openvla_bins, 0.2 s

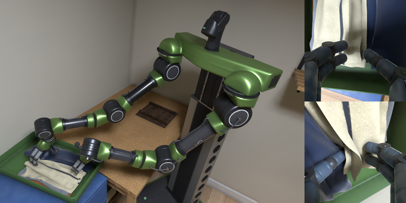R -591 308 1060, -47 86 21, -27 8 -96, 29, tips 0 -24 146, 12 23 146, -12 22 147. L -366 331 1021, -57 69 44, 32 -30 90, 23, tips 0 21 145, 12 -20 146, -12 -20 147. Base. Camera 939, 13 -84 -52

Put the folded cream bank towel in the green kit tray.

130 121 126 137 129 130 60 128 128 127 128 128 128 128 128 128 128 128 128 128 128 128 48 128 128 128 128 128 128 128 128 128 128 128 128
